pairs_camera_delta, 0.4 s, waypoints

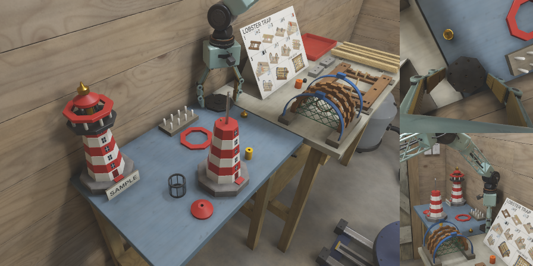R 78 -137 1167, 0 77 64, -96 18 -21, 132. Camera 664, 0 -77 -64

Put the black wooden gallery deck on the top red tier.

position x=+0 y=+0 z=+0 rotation rx=+0.0 ry=+0.0 rz=+0.1 grip=-40
